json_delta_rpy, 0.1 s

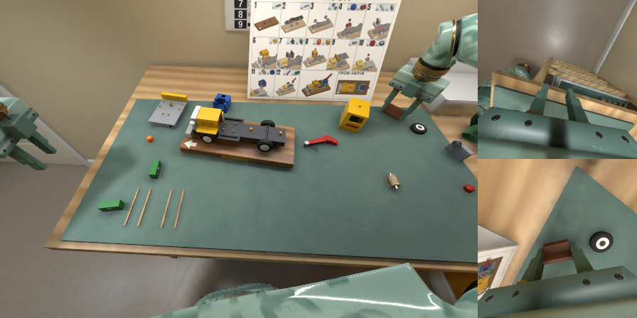R 542 -568 28, 0 0 -100, -85 -52 0, 47. L 489 375 83, 0 1 -100, 99 -12 0, 34. Base. Head -10 55. Camera 165 -13 436, 57 -10 -82, -17 -98 0

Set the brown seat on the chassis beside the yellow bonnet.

{"right": {"position": {"x": 0.4, "y": 1.9, "z": 15.8}, "rotation": {"roll": 0.0, "pitch": 0.0, "yaw": 0.5}, "grip": 0.34}}
